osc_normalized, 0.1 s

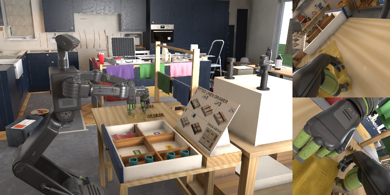R 619 122 39, 16 -3 -99, 29 96 2, 22, tips 15 28 124, 24 65 125, 6 66 125, -10 40 66, -21 39 60. L 509 171 30, 0 -1 -100, 28 96 -2, 39, tips 15 -20 125, 24 -74 125, 6 -74 125, -9 -40 66, -21 -39 60. Base. Camera -101 -1676 717, 36 89 -28, 93 -38 0

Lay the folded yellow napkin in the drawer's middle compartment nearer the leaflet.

[-0.001, -0.002, 0.006, 0.000, 0.000, 0.000, 0.53, 0.000, 0.000, 0.000, 0.000, 0.000, 0.000, 0.000, 0.000, 0.000, 0.000, 0.000, 0.000, 0.000, 0.000, 0.000, -0.004, 0.000, 0.006, 0.000, 0.000, 0.000, 0.19, 0.000, 0.000, 0.000, 0.000, 0.000, 0.000, 0.000, 0.000, 0.000, 0.000, 0.000, 0.000, 0.000, 0.000, 0.000, 0.000, 0.000, 0.000]
